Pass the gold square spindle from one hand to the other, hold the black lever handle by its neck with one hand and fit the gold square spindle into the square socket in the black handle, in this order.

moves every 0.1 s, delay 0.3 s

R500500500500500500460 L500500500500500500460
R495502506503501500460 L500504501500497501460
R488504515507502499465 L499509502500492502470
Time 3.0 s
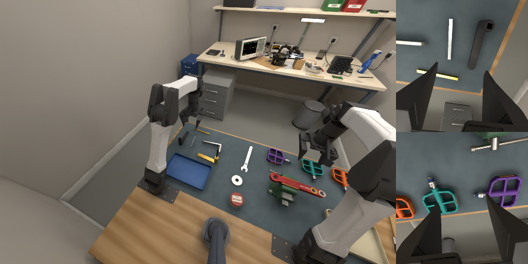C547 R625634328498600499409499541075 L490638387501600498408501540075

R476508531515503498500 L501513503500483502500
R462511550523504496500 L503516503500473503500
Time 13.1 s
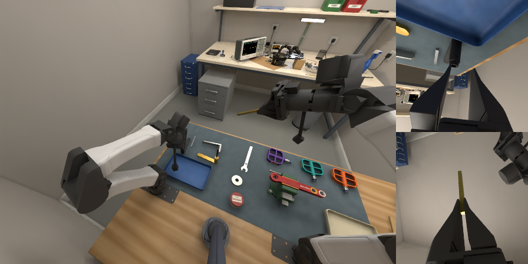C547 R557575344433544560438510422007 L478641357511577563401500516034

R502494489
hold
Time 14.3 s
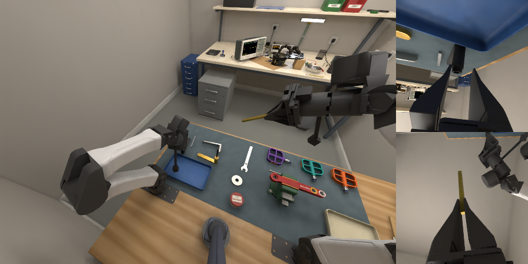C547 R558574336429548552451520415007 L480644358515574566402502520034

L506506509
L505504507
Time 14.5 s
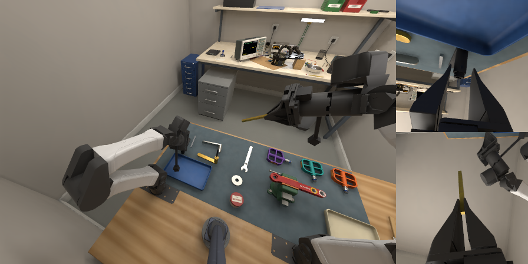C547 R558574336429548552451520415007 L480647360516574565402502522034

hold
hold
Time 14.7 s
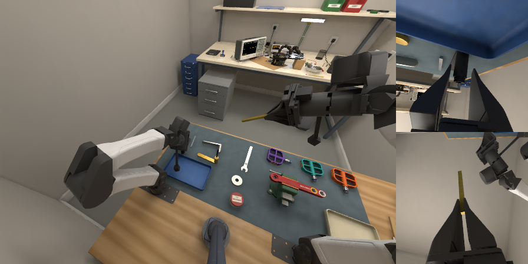C547 R558574336429548552451520415007 L481648361517574566403502522034

hold
L500502500500500500497
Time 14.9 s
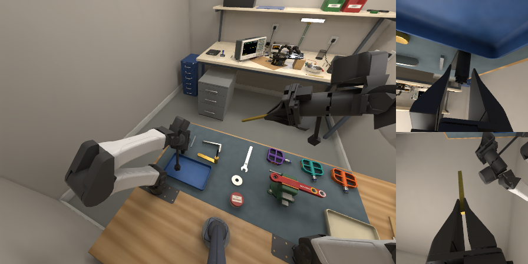C547 R558574336429548552451520415007 L482648362518573566403503523034

L499501499500500500496
hold
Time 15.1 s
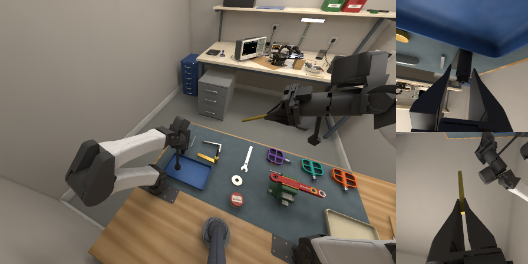C547 R558574336429548552451520415007 L482648363518572567403503523034

L499501499500500500497
hold
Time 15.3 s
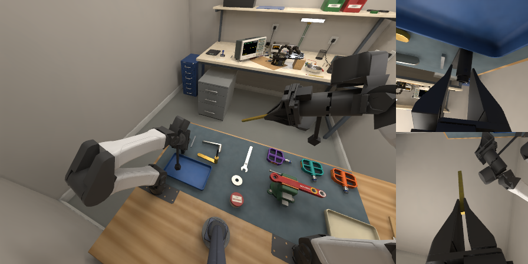C547 R558574336429548552451520415007 L482648363518572567403503523030

L499501499500500500497
hold
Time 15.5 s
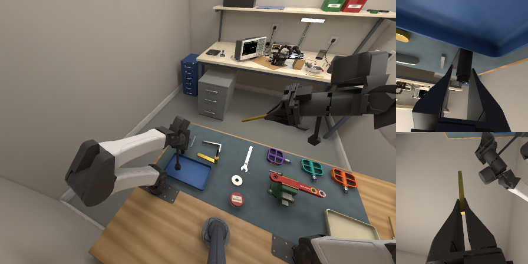C547 R558574336429548552451520415007 L482648363518572567403503523027

L499501499500500500497
hold
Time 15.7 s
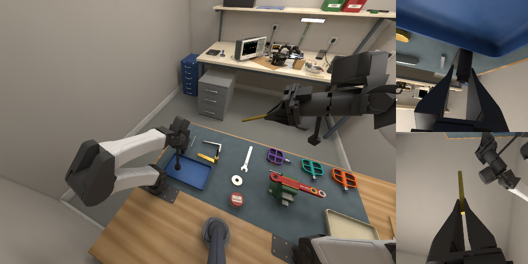C547 R558574336429548552451520415007 L482648363518572567403503523024

L499501499500500500497
hold
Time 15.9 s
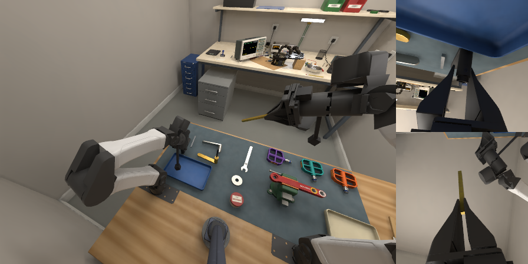C547 R558574336429548552451520415007 L482648363518572567403503523021

L499499499
L501489501502501499500
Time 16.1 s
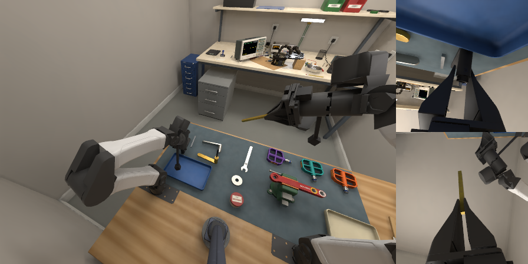C547 R558574336429548552451520415007 L482648363518572567403503523019

L503476503505503497500
L506460505509505495496
L510446510514508493509
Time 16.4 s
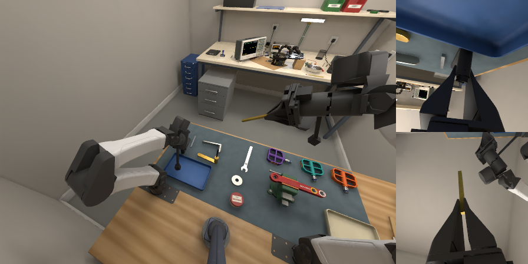C547 R558574336429548552451520415007 L482647363518572567403503523019

L514440517521512489500
L517443521527516487500
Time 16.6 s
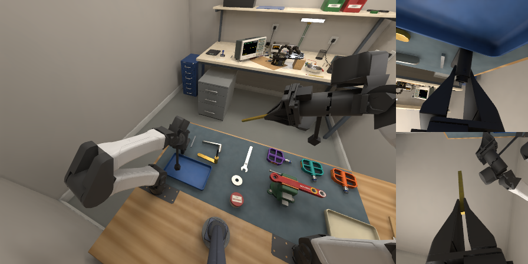C547 R558574336429548552451520415007 L482646363519572567403503524019

L518446523533519487509
L520446524537521487509
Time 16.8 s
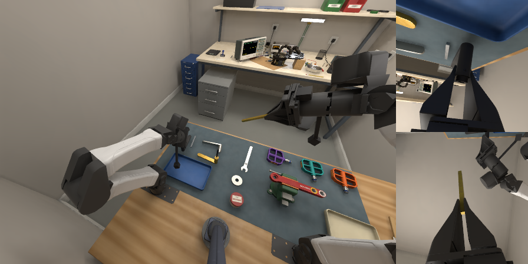C547 R558574336429548552451520415007 L483639364523566571404505527019

L519450520537520490500
L517453516534518492500
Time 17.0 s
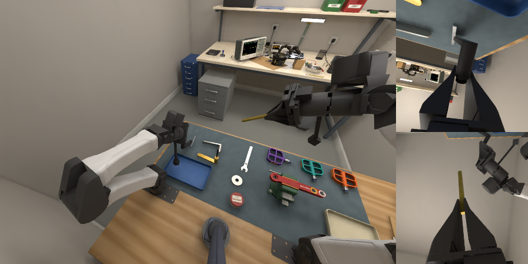C547 R558574336429547552451520415007 L484631366531557577406507532019

L515458512528515494500
L512466509522511496500
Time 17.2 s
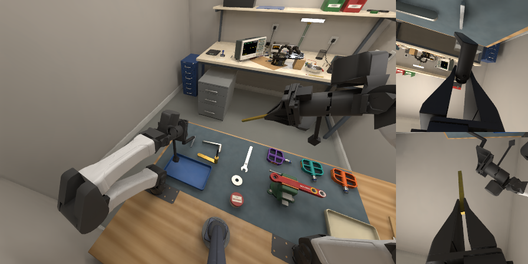C547 R558574336429547552451520415007 L486626369540543581409507541019

L509474506
hold
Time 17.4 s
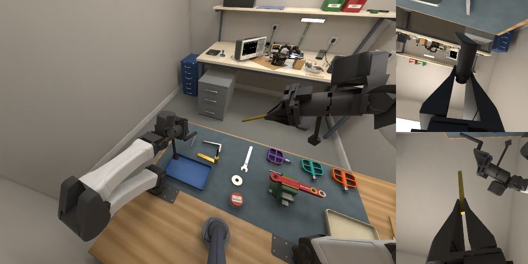C547 R558574336429547552451520415007 L487621371547531583412504548019

hold
hold
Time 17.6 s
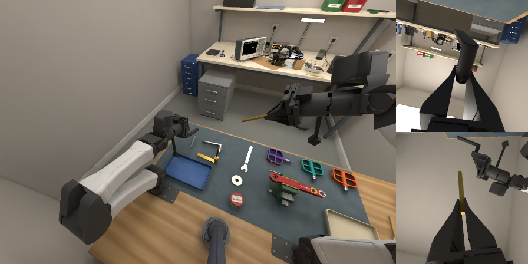C547 R558574336429547552451520415007 L488618372551523583414501552019

R500489496504498501500 L508490500503506502490
R500488496 L516488498501511506500
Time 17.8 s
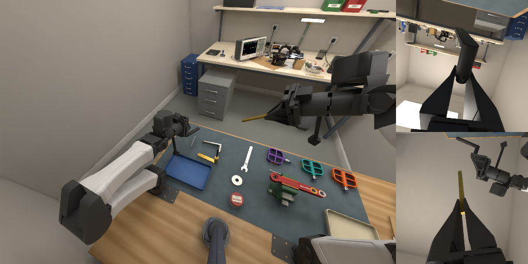C547 R558574336429547552451520415007 L489616372552520583415500553019

L528484495500519513500
L539476492501528518500
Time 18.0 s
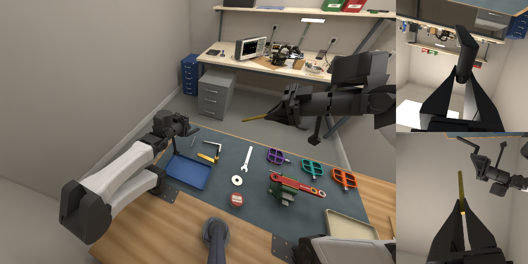C547 R558574336429547552451520415007 L489616373553520583416500554019

R500488497 L550472488503536521500
R500489497504499501500 L555475485504542523500
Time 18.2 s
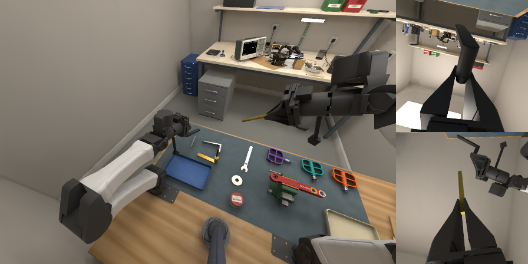C547 R558574336429547552452520415007 L491617373555523580418498557018

R500489497 L557482481505546523500
R500490497 L558488478505548523500
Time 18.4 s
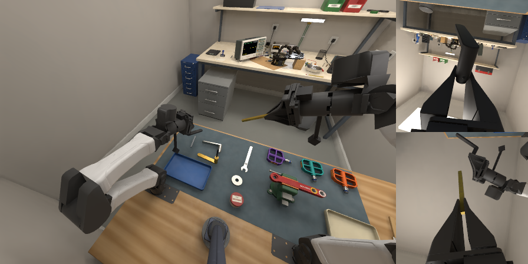C547 R558574336429547552452520415007 L497613372562528573425492566018

R500496499503500501500 L559491474505550521500
R500502502502502501500 L560491470506551519500
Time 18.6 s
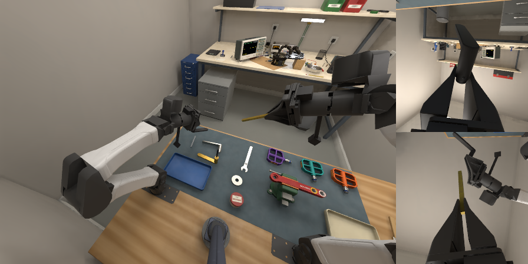C547 R558574336429547552452520415007 L505609371571533562440484578018

R500509505501503501500 L560491468506551515500
R499514507 L557493467506550512500
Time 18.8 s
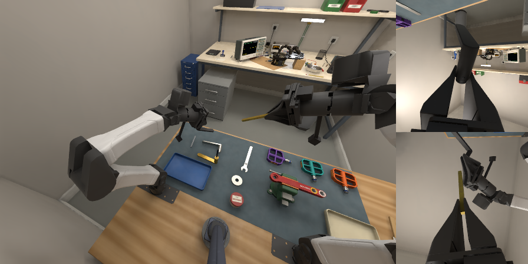C547 R558574336429547552452520415007 L514607370579540546459478589018

R500515510502504502500 L549497468504545509500
R500515512503504502500 L539499470503538506500
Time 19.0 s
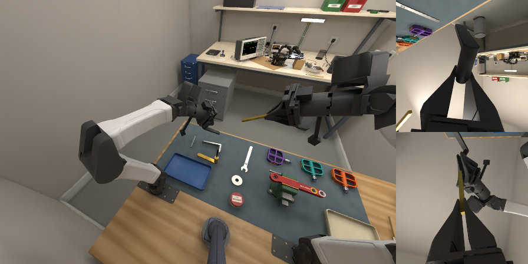C547 R558575335429547552452520415007 L523606367584547529483473595018

R500512512505505503500 L526500475502528504500
R499509512 L516499480501520502500
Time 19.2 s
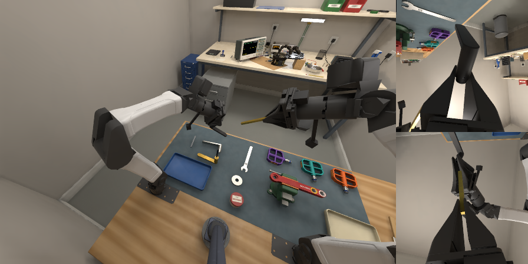C547 R558578336429548551451517415007 L532604364585551511505470595018

R499504511506504502500
R499499510
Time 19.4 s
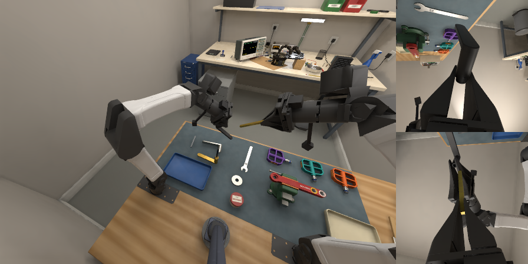C547 R558583337429549551450515415007 L539605360584554497523469592018

hold
R499492506
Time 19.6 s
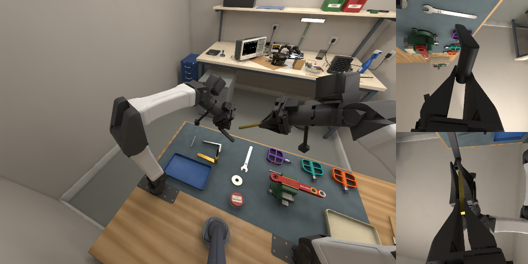C547 R558586338430549552448515416007 L540605358583556491531470590018

hold
hold
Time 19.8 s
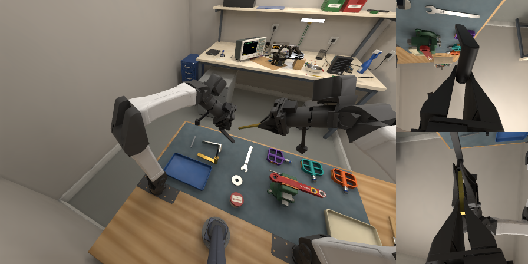C547 R558587339430548553447515416007 L540605357582556489533470589018

R498500505502500502500 L504494499501502498500
R496507508500499504500 L503494501501501498500
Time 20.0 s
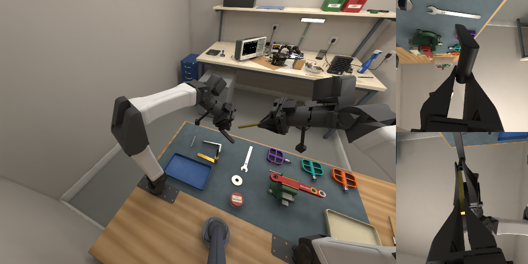C547 R558587340430547554447516417007 L540606357582556488534470589018

R494510511500497506500 L503494502
R490512514500496508500
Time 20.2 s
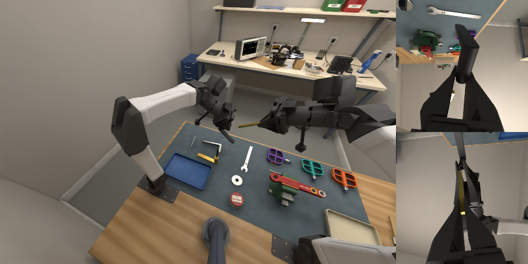C547 R558587340430547554447516417007 L540606357582556488534470589018

R485511516500495508500
R482510518501495508500
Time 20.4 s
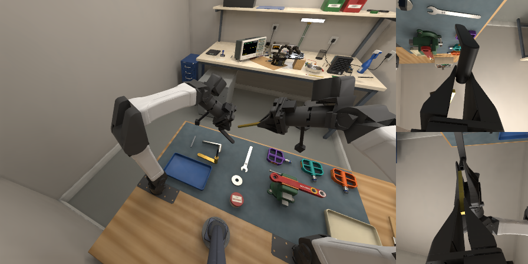C547 R558588341430547554446516417007 L540606357582556488534470589018

R481507518 L504494501501501498500
R482505517503498504500
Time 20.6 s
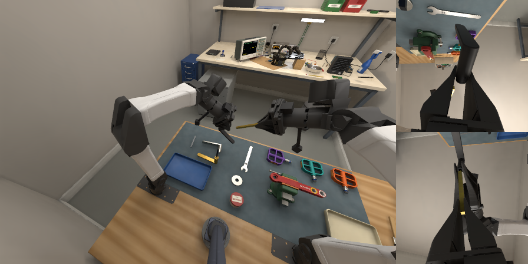C547 R557590342428546552447514416007 L540606357582556488533470589018

R484503515
R486502511
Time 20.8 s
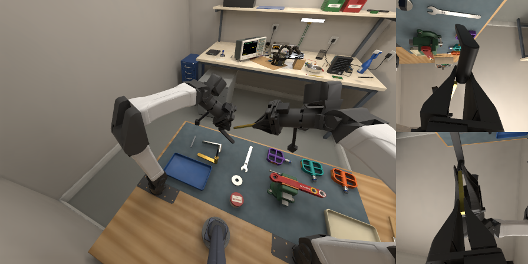C547 R555592344426544551448512415007 L540606357582556488533470589018

hold
R495503508501501501500
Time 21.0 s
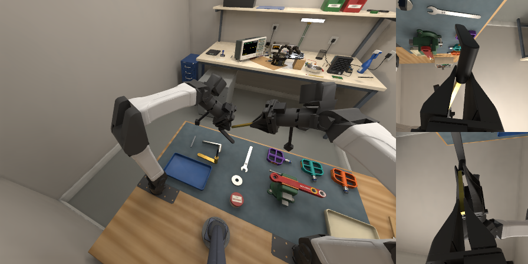C547 R553593346425543551449511415007 L540606357582556488534470589018

hold
hold
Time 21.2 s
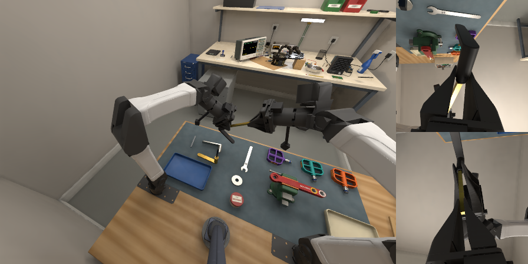C547 R551593347424542550450512414007 L540606357582556488534470589018

R497498508501501501500 L503494501
R496493509502501501500
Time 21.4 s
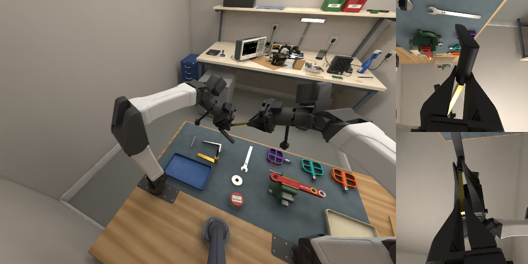C547 R551592347424541551449512415007 L540606357582556488534470589018

R495499509501501501500
R494505507500501500500
R494506503500501500500 L504491501502501496500
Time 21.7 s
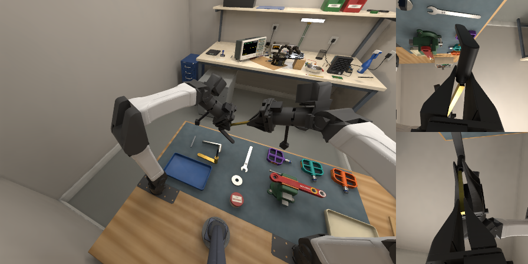C547 R551592347424541551449512415007 L540606357582556488534470589018

R494507498498500500500 L506487501503502495500
R494510494497500500500 L507486501
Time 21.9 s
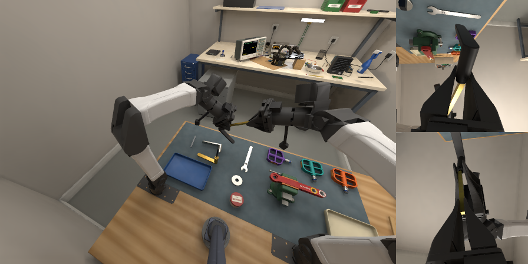C547 R551593348424541551449511415007 L540606357582556488533470589018

R495514491495499500500 L507485502504502494500
R495517488493499500500
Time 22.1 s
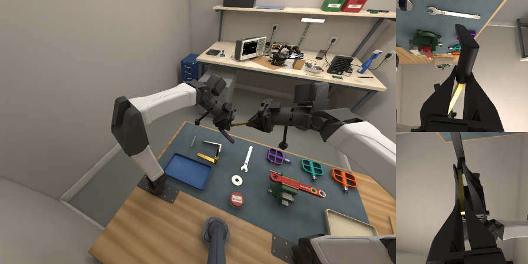C547 R550593348425542551449511415007 L540606357582557489533470589018

R495519486490499500500 L508483503
R493518487488496499500
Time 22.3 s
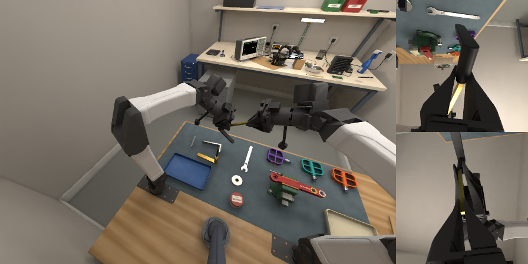C547 R550593348425542551449511415007 L540606357582557489533470589018

R491516489485494497500
R491514492484493496500 L509483502
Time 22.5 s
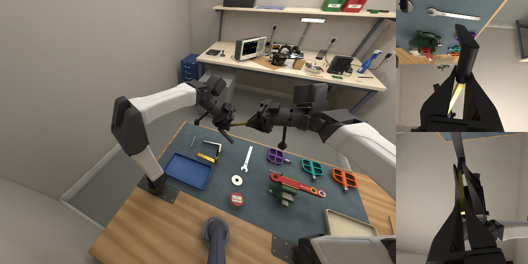C547 R550594348425541551449511415007 L540606357581557489533470589018

R492512496484492495500
R493510497485492495500 L509483502
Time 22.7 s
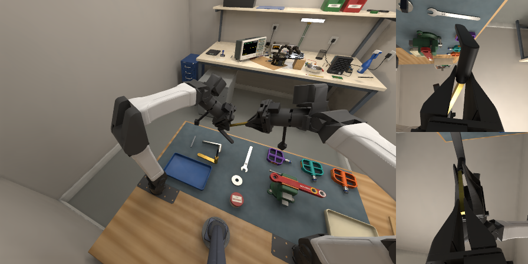C547 R550594347424542551449511415007 L540606357581557489533470589018

R494510497487493496500 L510483501
R494513501490496496500 L509484500503503493500
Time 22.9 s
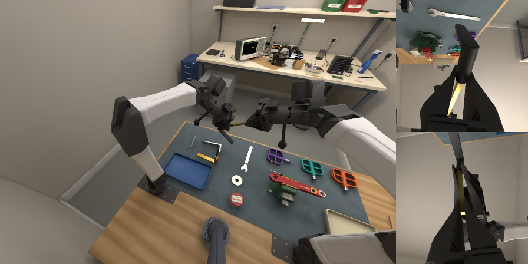C547 R549594348424544548450509414007 L540606357581557489533470589018

R495516504494499497500 L508486499
R494518505 L508486499
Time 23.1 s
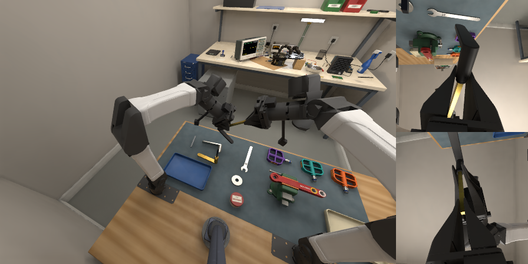C547 R549593349424549544453506412007 L540606357581557489533470590018

R493520506497501498500 L508486499
R491523508
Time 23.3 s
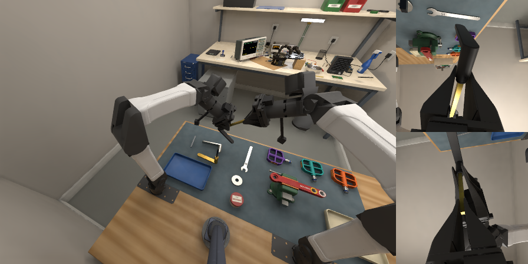C547 R548594351424550541455504411007 L540606357581557489533470589018

R489525509498501498500 L507486499
R491523507 L507486499503502494500
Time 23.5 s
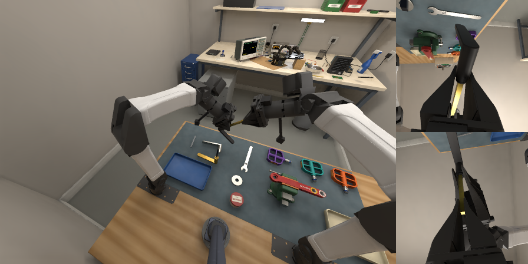C547 R547595351424551541455504411007 L540606357582557488534470589018

R493521506
hold
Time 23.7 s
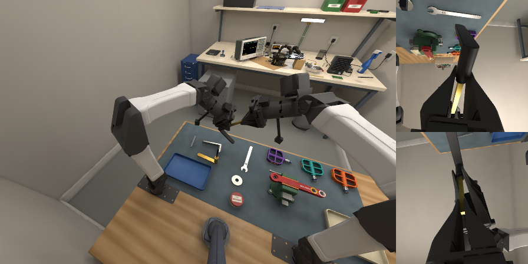C547 R546596352424551541455504411007 L540606357582557488534470589018

hold
R497515503497501499519 L509481498503504492500
